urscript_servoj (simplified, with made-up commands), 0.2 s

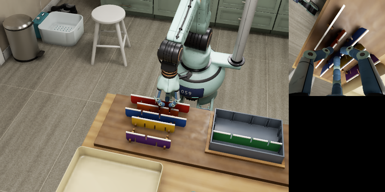R joints 8 5 102 2 62 -17, 422 -58 109, 0 0 -100, 99 15 0, 20, tips 0 -18 147, 15 9 147, -15 9 147. Torso joints 152. Base. Camera 1412 103 1085, -70 -18 -69, -26 97 1
servoj([0.1389, 0.0790, 1.7810, 0.0282, 1.0813, -0.2959])
rq_move(220)
set_thumb([0.000, -0.018, 0.147])
set_index([0.015, 0.009, 0.147])
set_middle([-0.015, 0.009, 0.147])
set_torso([0.152])
set_base([0.000, 0.000, 0.0000])

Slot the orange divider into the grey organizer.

servoj([0.1690, 0.0839, 1.7996, 0.0351, 1.0587, -0.2072])
rq_move(219)
